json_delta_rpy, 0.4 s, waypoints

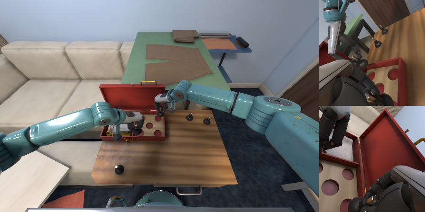R 566 -11 820, 0 -1 -100, 61 79 -1, 10, tips 15 34 124, 22 62 126, 4 55 125. L 449 111 821, 0 0 -100, -65 76 1, 12, tips 15 -31 124, 21 -57 125, 4 -59 125. Base. Head 0 50. Camera 148 0 1351, 64 0 -77, 0 -100 0

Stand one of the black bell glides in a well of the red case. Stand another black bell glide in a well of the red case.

{"right": {"position": {"x": 7.8, "y": 16.9, "z": -13.7}, "rotation": {"roll": 0.5, "pitch": 0.0, "yaw": 9.4}, "grip": 0.00, "thumb": {"thumb_x": 2.0, "thumb_y": 11.7, "thumb_z": -2.9}, "index": {"index_x": -1.0, "index_y": -11.8, "index_z": -3.9}, "middle": {"middle_x": 0.1, "middle_y": -1.4, "middle_z": -0.6}}, "left": {"position": {"x": 20.1, "y": -0.4, "z": -14.9}, "rotation": {"roll": -0.1, "pitch": -0.5, "yaw": -0.8}, "grip": 0.00, "thumb": {"thumb_x": 1.1, "thumb_y": -8.0, "thumb_z": -2.0}, "index": {"index_x": 0.4, "index_y": 4.1, "index_z": -1.5}, "middle": {"middle_x": 0.3, "middle_y": 3.4, "middle_z": -1.6}}, "base": {"forward": -0.1, "left": 0.4, "turn_left": 0.0}}
